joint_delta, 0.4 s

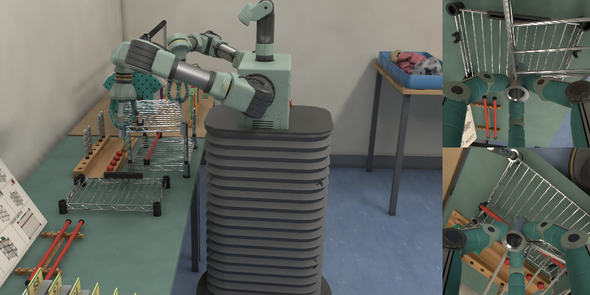R joints 101 51 -84 130 -136 139 106, 388 -271 256, 7 -23 -97, -15 96 -23, 20, tips 0 -19 145, 14 8 145, -17 10 145. L joints 115 18 -112 92 -103 100 -103, 519 93 254, 5 15 -99, -76 -63 -14, 20, tips 0 18 145, 15 -9 145, -16 -9 145. Torso joints 275. Base. Camera -53 1849 850, 12 -93 -35, -99 -12 0

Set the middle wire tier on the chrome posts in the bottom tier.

R503494498500499505502485t499525485i478485485m525478480 L501504499503499500502485t500477487i474511484m527521477 B509468409
